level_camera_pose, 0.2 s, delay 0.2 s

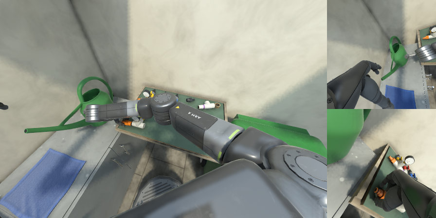R -236 563 378, 17 98 -6, 32 0 95, 19, tips 15 23 124, 15 71 126, 6 43 74, -10 40 66, -21 39 59. L -459 241 156, 0 100 0, 35 0 -94, 96, tips 15 12 123, 22 -106 124, 5 -93 124, -10 -40 66, -22 -39 60. Base. Head -20 49. Camera 599, 0 76 65, 100 0 0
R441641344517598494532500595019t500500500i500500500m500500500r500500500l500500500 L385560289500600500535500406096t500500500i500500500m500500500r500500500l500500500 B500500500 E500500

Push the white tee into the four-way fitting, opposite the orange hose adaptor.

L385560289500600500535500406073i495500500m501549455
